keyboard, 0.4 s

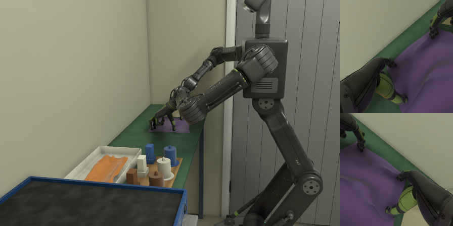R 3 519 1695, -1 100 -6, -99 0 15, 91, tips 16 -2 124, 22 103 123, 4 104 122, -10 41 64, -21 40 59. L -43 520 1513, 2 100 5, 96 -1 -29, 96, tips 16 6 123, 23 -101 124, 3 -109 121, -10 -40 66, -22 -39 59. Base. Camera 532, -1 28 96, 100 2 0

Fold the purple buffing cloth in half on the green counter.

R> d1 r1 x15 thumb 0 9 1 index 0 -9 2 middle 3 -14 4 little 0 -1 0 L> d1 x40 thumb 1 -33 4 index 0 12 2 middle 3 17 4 ring 0 0 -2 little 1 0 -3
